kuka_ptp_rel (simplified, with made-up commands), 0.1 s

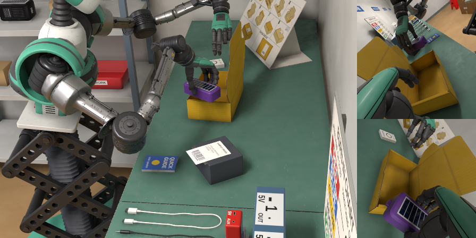R joints 68 31 -55 116 52 -82 17, 487 -1 151, 10 -7 -99, 65 76 1, 53, tips 15 13 124, 21 80 125, 4 81 125, -12 81 122, -27 77 109. L joints 66 42 -25 64 98 -106 -77, 552 291 153, -2 -20 -98, 6 98 -20, 70, tips 15 -4 124, 24 -89 125, 7 -89 125, -10 -40 66, -22 -39 60. Torso joints 202. Base. Camera 525 -1534 982, -7 85 -53, 100 3 -8

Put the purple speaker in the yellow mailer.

R: PTP_REL {A1 0.54, A2 -2.13, A3 -0.73, A4 -2.91, A5 1.25, A6 1.43, A7 -3.80}
R: GRIP(37.9)
L: GRIP(69.8)
